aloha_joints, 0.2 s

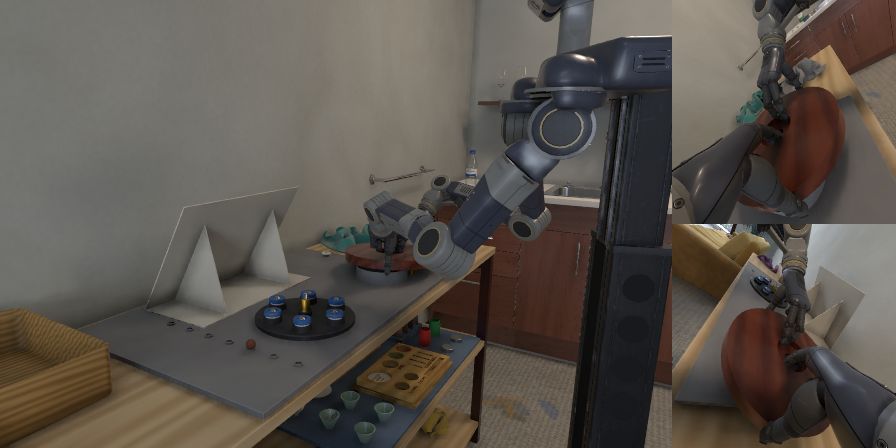R joints 104 29 -69 89 74 -90 -77, 369 -371 67, 12 14 -98, 65 74 19, 89, tips 16 -7 124, 23 97 125, 6 97 125, -9 41 58, -21 41 53. L joints -11 41 -50 66 58 -54 -39, 421 -216 68, 1 -19 -98, -6 98 -19, 92, tips 16 5 125, 23 -104 125, 6 -100 125, -10 -41 58, -22 -41 53. Torso joints 650. Base. Camera 269 1132 455, 22 -96 -20, -97 -22 1
[-0.194, 0.709, -0.879, 1.146, 1.016, -0.934, -0.684, 0.96, 0.016, 0.005, 0.125, 0.023, -0.104, 0.125, 0.006, -0.100, 0.125, -0.010, -0.041, 0.058, -0.022, -0.041, 0.053, 1.811, 0.506, -1.199, 1.557, 1.298, -1.579, -1.351, 0.92, 0.016, -0.007, 0.124, 0.023, 0.097, 0.125, 0.006, 0.097, 0.125, -0.009, 0.041, 0.058, -0.021, 0.041, 0.053, 0.650, 0.000, 0.000, 0.000]

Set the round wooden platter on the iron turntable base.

[-0.174, 0.729, -0.877, 1.207, 1.005, -0.986, -0.639, 0.80, 0.016, -0.032, 0.127, 0.022, -0.083, 0.128, 0.006, -0.079, 0.124, -0.010, -0.042, 0.056, -0.022, -0.042, 0.051, 1.753, 0.485, -1.086, 1.616, 1.279, -1.656, -1.300, 0.77, 0.017, 0.036, 0.123, 0.023, 0.075, 0.126, 0.006, 0.077, 0.123, -0.010, 0.042, 0.056, -0.021, 0.042, 0.051, 0.650, 0.000, 0.000, 0.000]
